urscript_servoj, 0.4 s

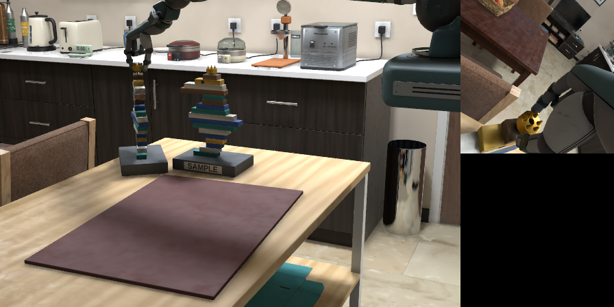R joints 5 73 30 34 3, 881 -58 296, 10 3 -99, 99 -14 10, 18, tips 15 23 124, 16 69 125, 6 43 64. Torso joints 787. Base. Camera -122 1377 526, 43 -86 -27, -90 -44 -1
servoj([0.0913, 1.2704, 0.5298, 0.5981, 0.0567])
rq_move(206)
set_thumb([0.015, 0.023, 0.124])
set_index([0.016, 0.069, 0.125])
set_middle([0.006, 0.043, 0.064])
set_torso([0.787])
set_base([0.000, 0.000, 0.0000])

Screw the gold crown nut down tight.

servoj([0.0580, 1.1487, 0.8136, 0.3121, -0.6521])
rq_move(201)
set_thumb([0.015, 0.022, 0.124])
set_index([0.015, 0.071, 0.125])
set_middle([0.006, 0.044, 0.072])
set_base([0.000, 0.000, -0.0001])
